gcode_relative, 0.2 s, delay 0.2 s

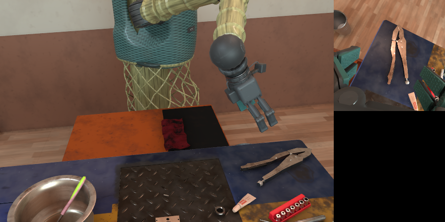R 871 -599 1062, 28 36 -89, 81 -59 1, 112. Camera 1166 -1323 1521, -58 65 -50, 77 64 -5

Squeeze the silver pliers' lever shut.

G91 G1 X18.7 Y4.1 Z-22.6 A-0.2 B0.7 C2.5 S111.9
